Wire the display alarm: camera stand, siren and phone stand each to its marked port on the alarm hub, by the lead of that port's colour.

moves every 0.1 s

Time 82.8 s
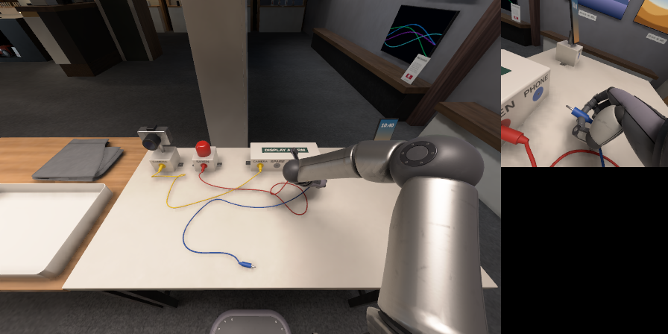C546 R559628355506587549599500488001t514529590i515548592m505538553r492536547e562542289 E500546

R508511526500489500500
R503508517500494500500
R500504510
hold
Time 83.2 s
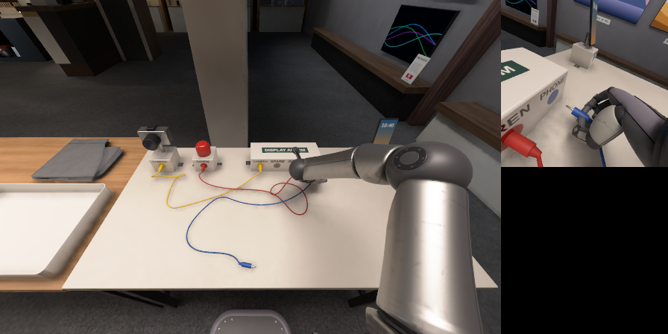C546 R561631362501587549600500498001t514529590i515548592m505538553r492536547e563545290 E500546

hold
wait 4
R498498499
hold
hold
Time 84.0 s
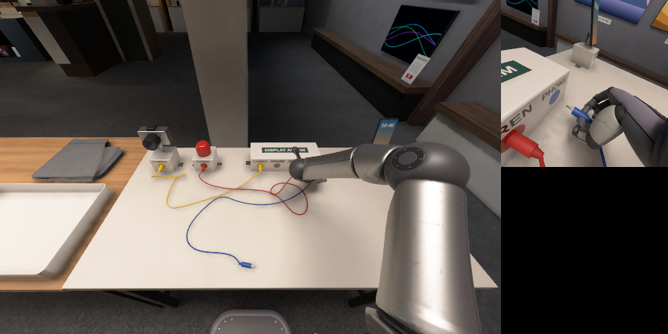C546 R561631362501587549600500498001t514529590i515548592m505538553r492536547e563545291 E500546

R501499505
R503500511500499500500
R504500514
R503500513
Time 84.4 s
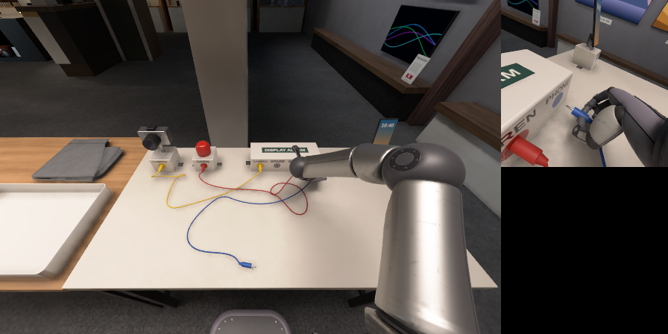C546 R562632365500587549600500499001t514529590i515548592m505538553r492536547e563547291 E500546

R501500509
R500499505
hold
hold
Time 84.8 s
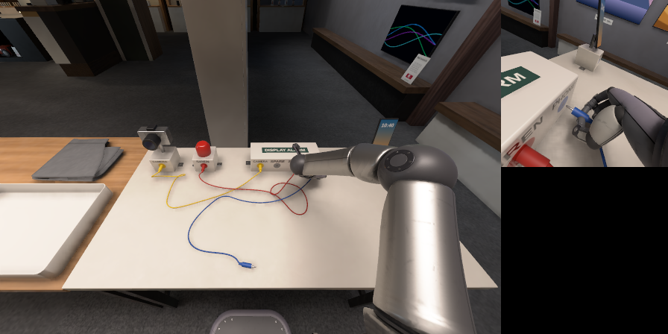C546 R563632367500587549600500499001t514529590i515548592m505538553r492536547e562548292 E500546

R499499500
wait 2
R499499501
R498498502
R498498503
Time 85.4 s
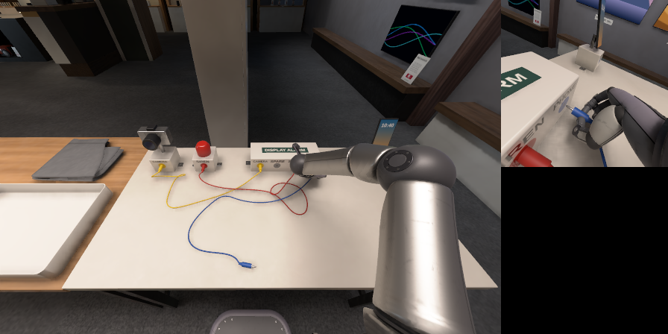C546 R563632368500587549600500499001t514529590i515548592m505538553r492536547e562548292 E500546

R499498504
R499498504
R499497505
R498497506
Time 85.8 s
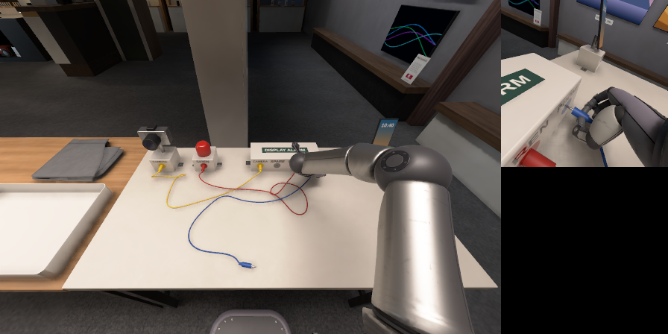C546 R563632369500587549600500499001t514529590i515548592m505538553r492536547e561549293 E500546

R497497507
R495498508
R495498510
R495499511
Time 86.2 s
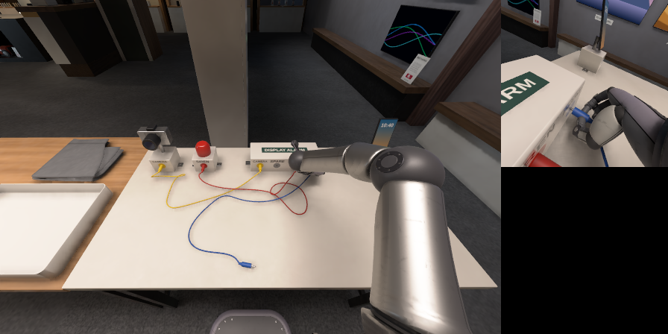C546 R562631372501587549600500498001t514529590i515548592m505538553r492536547e560550294 E500546

R495498513
R495498513
R495499511
Rt505520487i506477482
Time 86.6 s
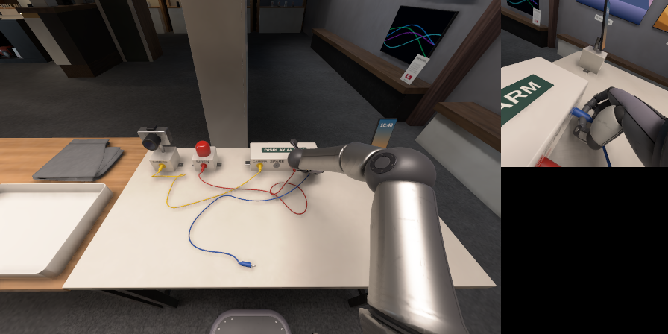C546 R562631374501587549600500498001t513530589i515549592m505538553r492536547e559552296 E500546

Rt505521486
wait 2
R497499504
R498499500
R499499497
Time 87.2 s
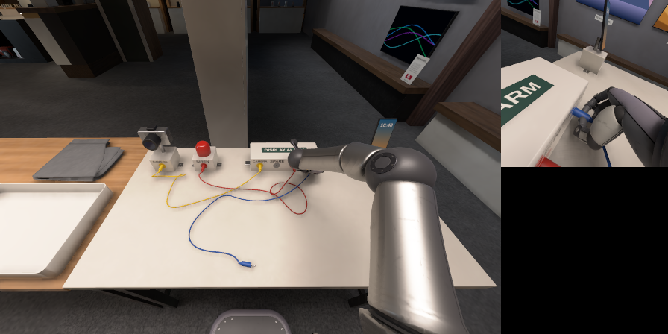C546 R562631374501587549600500498001t513530589i515549592m505538553r492536547e559551295 E500546

R499499496
R499498496
hold
hold
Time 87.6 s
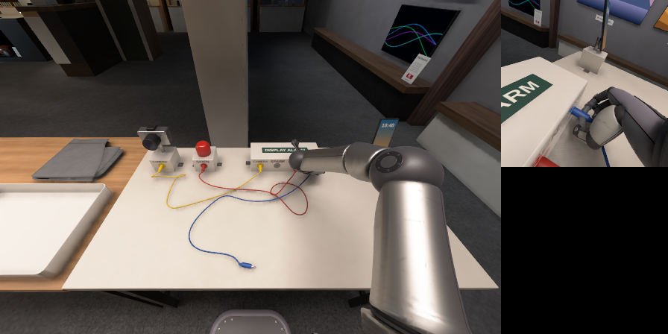C546 R562631372500587549600500499001t514530590i515548592m505538553r492536547e560550293 E500546

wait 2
Rt502512493i503487492
Rt499500500i500499500
Rt500499500i500501500
R499497497t500497500i500503500
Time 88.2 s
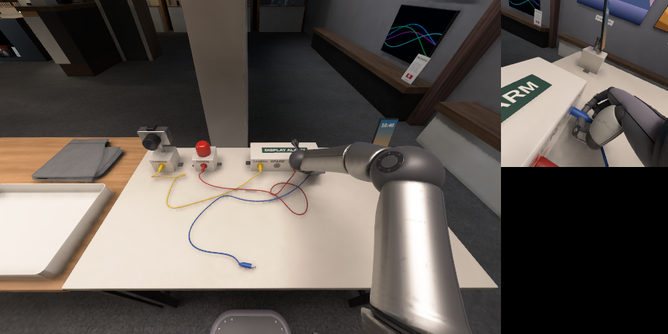C546 R562631372500587549600500499003t514528590i515550593m505538553r492536547e560550293 E500546

R499490491t500497499i500503499
R497481483500502499500t499492500i499507499m500499502r500499502
R490474472501508499500i499507499m500499506r500499504
R482472462501514499500t500496501m500498506r500498505
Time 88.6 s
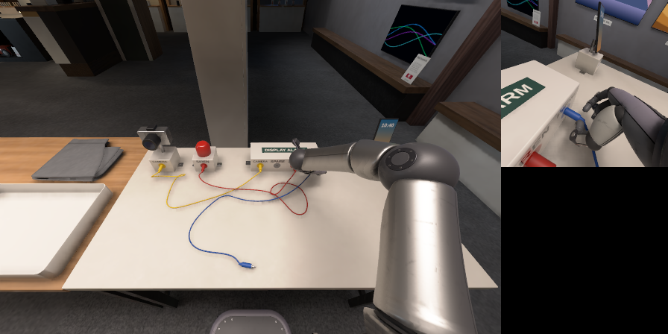C546 R562627368502587550600500497013t514521590i514557592m505537555r492535549e561546291 E500546

R472477457501520499500i500502500m500500505r500499505
R466484455501523498500m500500504r500499504
R461491455501525498500
R459495456501526498500m500500502
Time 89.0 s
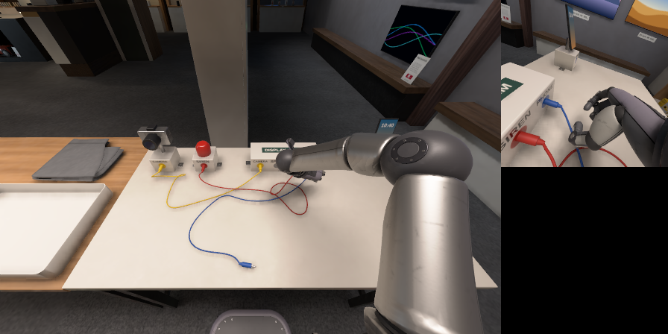C546 R553621355514586549597499475014t514521591i514559592m505536561r492534555e557539290 E500546

R458498456501527498500r500500501
R457499456500527498500
R457499456501527498500
R457498457501526499500
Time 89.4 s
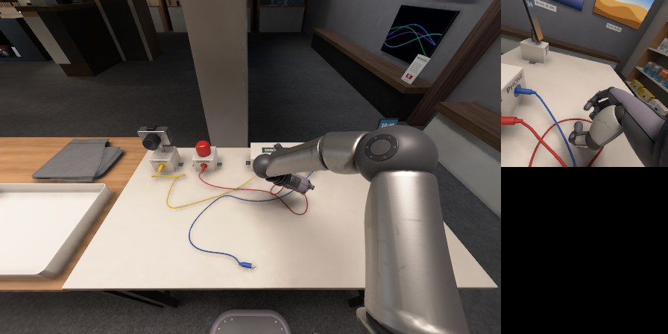C546 R541620342529585544586498448014t514520591i514559592m505536562r492534555e548539292 E500546

R458499457501526499500
R458500457501526499500
R458501457500526498500
R458502457501526498500
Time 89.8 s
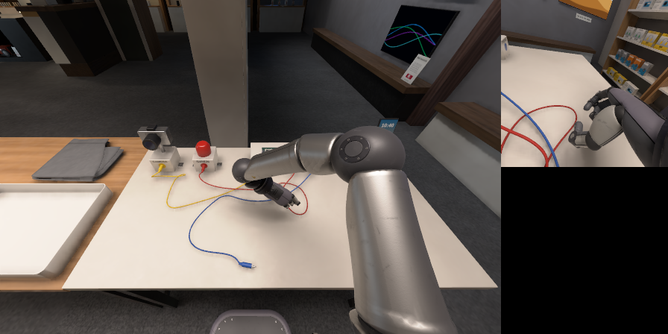C546 R528620328541584535568498427014t514520591i514559592m505536562r492534555e539541294 E500546

R458504457501526498500
R459506458501526499500
R460507458501526499500
R460508458501526499500
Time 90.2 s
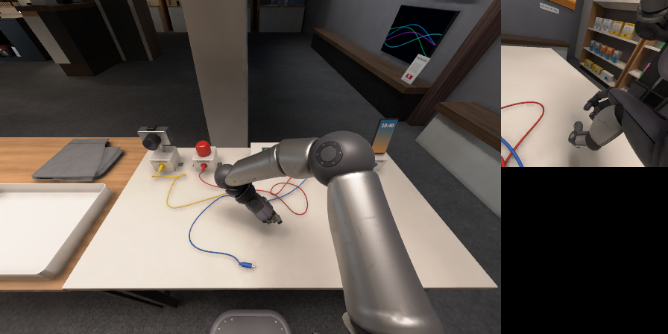C546 R516622315551583523545498411014t514520591i514559592m505536562r492534555e532544295 E500546

R460508458501526499500
R460509458501526499500
R460508459501526499500
R460508459501526498500
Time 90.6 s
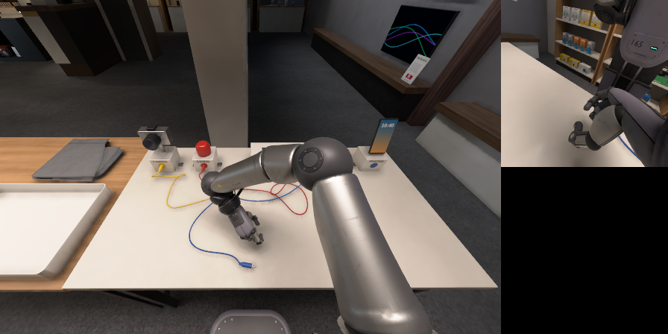C546 R504625301556582509518499402014t514520591i514559592m505536562r492534555e526548296 E500546

R461508460501526499500e492515504
R463508460501525499500e499521507
R468507465501521499500e504523508
R474506471500517499500e505522507
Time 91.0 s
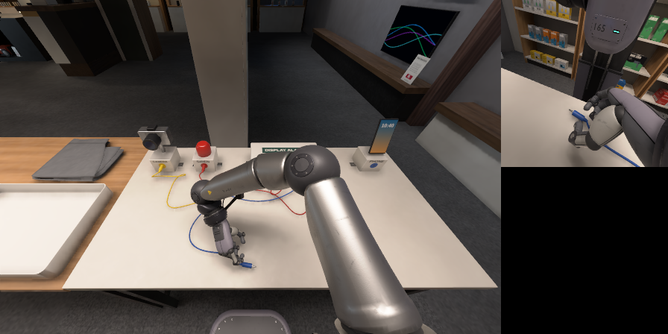C546 R492627289558581495492500400014t514520591i514559592m505536562r492534555e524553298 E500546

R482504480e504517505
R489502488500506500500e504514504
hold
hold
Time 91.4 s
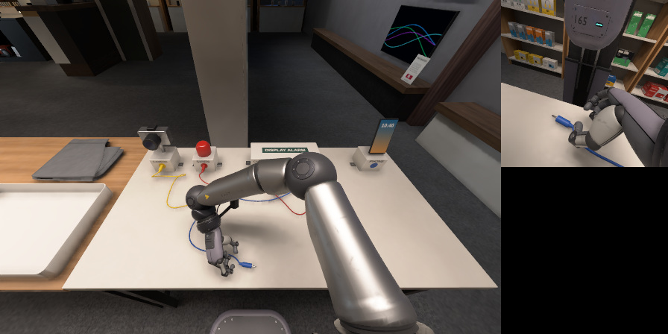C546 R487628284558581490483500402014t514520591i514559592m505536562r492534555e525558299 E500546

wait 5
R500500500
hold
hold
R508507498
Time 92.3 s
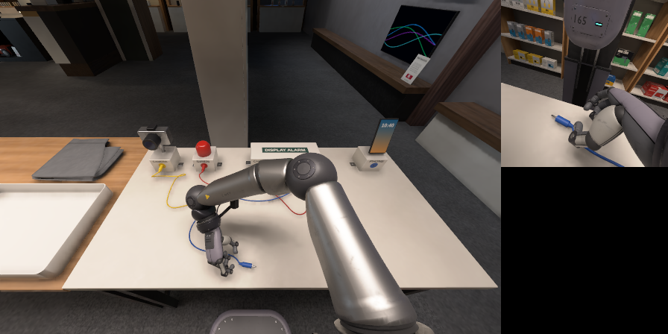C546 R487628284558581490482500402014t514520591i514559592m505536562r492534555e526558299 E500546

R515515496
R520524495
R520528495
R515526497
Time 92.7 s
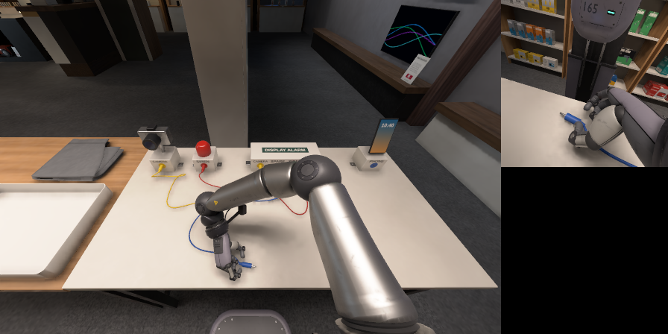C546 R493636282558581489482500402014t514520591i514559592m505536562r492534555e529560300 E500546

R510522498
R505514498
hold
hold
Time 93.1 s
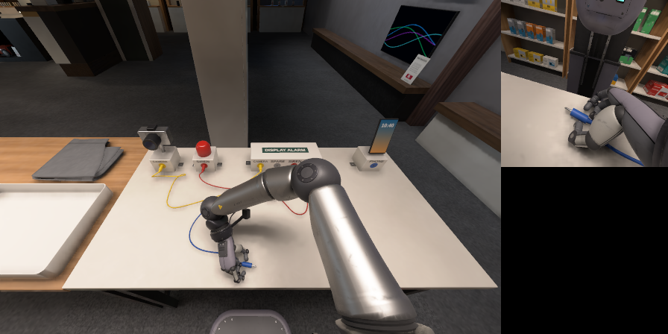C546 R495640282558581489482500402014t514520591i514558592m505536562r492533555e530563301 E500546

hold
Rt500504500i500496500
R502503500t500505500i500495500
Ri500495500
Ri501495500
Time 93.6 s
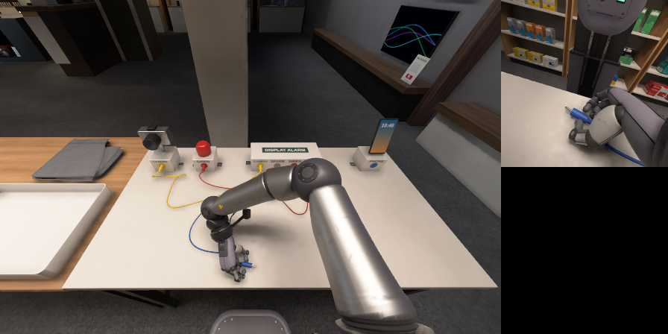C546 R495640282557581489482500402009t515524590i515554591m505536562r492533555e530563301 E500546

R502502500i501495500
Rt499497500i500495500
Ri500495500
R501501500i500495500
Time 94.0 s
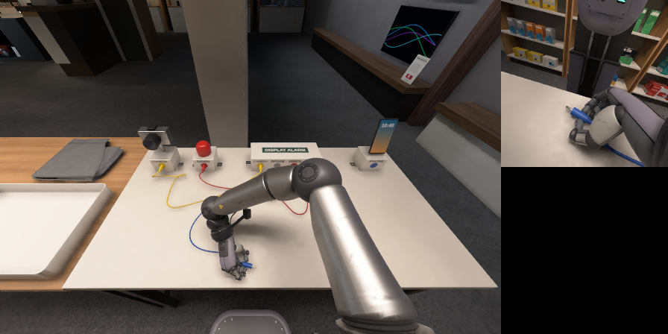C546 R495640282557581489482500402007t515523590i515548592m505536562r492533555e530563301 E500546

R501495500i501495500
R501487501i500499499
R500476507t501510497i502492495m500500499r500500499
R499468513t502518492i503487490m500500497r500500497
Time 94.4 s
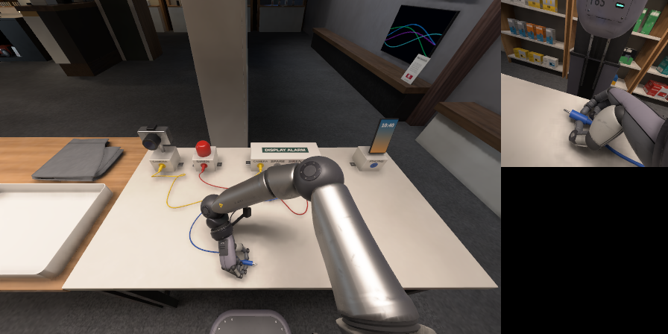C546 R495637283558581490482500402005t514523590i517545591m505536562r492534555e531561300 E500546

R499467519t501513495i501491494
R499471521t501510496m500500497r500500497
R500480516t502509496m500500497
Rr500500498
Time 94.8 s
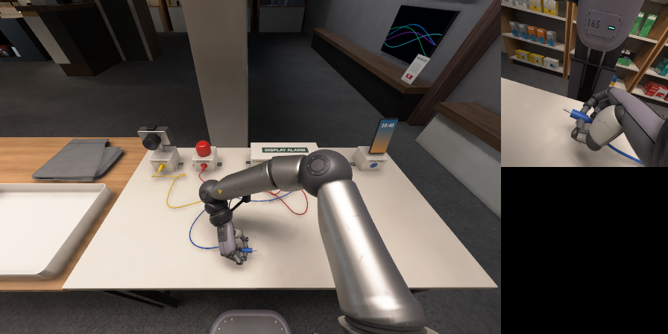C546 R495628289558581490482500402003t514526590i517545591m505536558r492534552e532556299 E500546

Rm500500497r500500498
hold
Rm500500498r500501498
hold
R501499500500499500500m500501498r500501498
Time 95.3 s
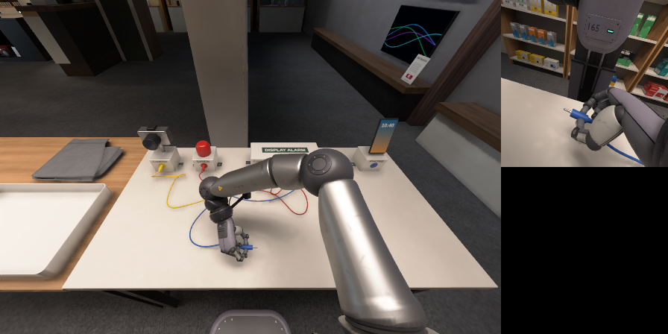C546 R495626290558581490482500402003t514526590i517545591m505536555r492534549e532556299 E500546

R510499504500497500500
R523497510500494500500
R539496517500488500500
R552495523499483501500t503509495r500501499
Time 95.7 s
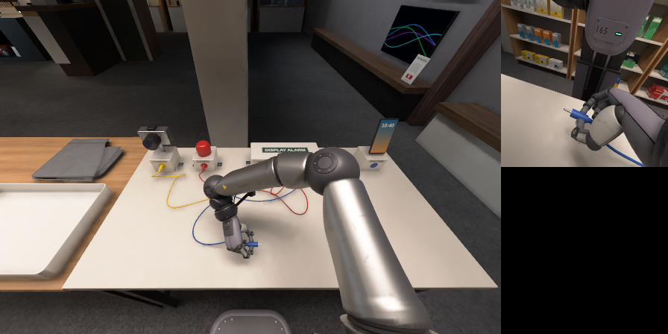C546 R501626292558581493488500401003t514526590i517545591m505537553r492535548e535555299 E500546

R561494526499479501500
R565493528499478501500t502510494i501489493
R566492529499477501500t502512493i502487491
R567492529499476500500t502514492i502485490e533480488
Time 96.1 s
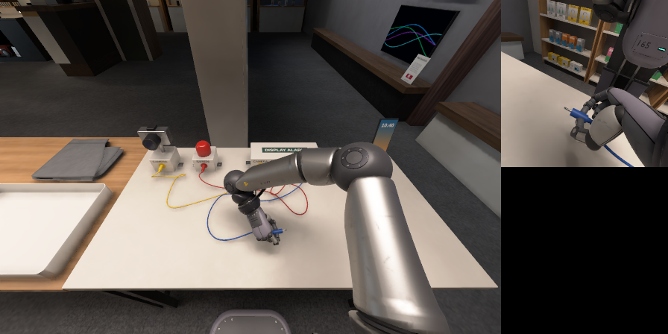C546 R520624301557582505510499401003t515526590i516546591m505537553r492536547e546551297 E500546

R567492529499476500500t502517491i503483488e532479486
R568492529499476500500t502519489i504482486e533480484
R568492530499476501500t503520487i505480483
R568493530499475501500
